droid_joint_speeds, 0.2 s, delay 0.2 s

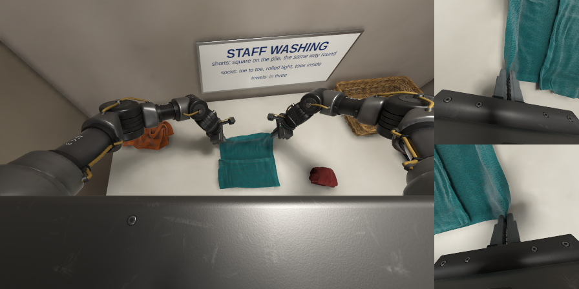R joints 65 37 -101 76 -48 -8 35, 542 -287 87, 11 18 -98, 99 -1 11, 4. L joints 58 6 -93 66 -49 -19 -132, 520 -30 83, 11 -34 -93, -99 -2 -10, 4. Torso joints 942. Base. Head 0 63. Camera 114 0 818, 45 0 -89, 0 -100 0

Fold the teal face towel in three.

[-0.13, 0.41, 0.07, 0.68, 0.28, -0.30, -0.04, 1.00, -0.06, 0.17, -0.05, 0.66, 0.07, -0.49, 0.20, 1.00, 0.000, 0.000, 0.000, 0.00, 0.00, 0.00]
